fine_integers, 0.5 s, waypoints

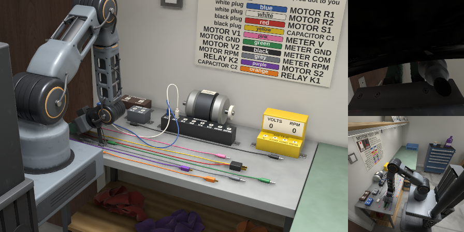R 400 164 824, 6 85 -53, -100 8 0, 17. Base. Camera -698 -709 1492, 83 38 -41, 43 -90 3
39980,16374,82365,-15374,16570,8503,1749,0,0,0

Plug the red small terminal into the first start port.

39971,16375,82059,-15375,16541,8459,0,0,0,-5
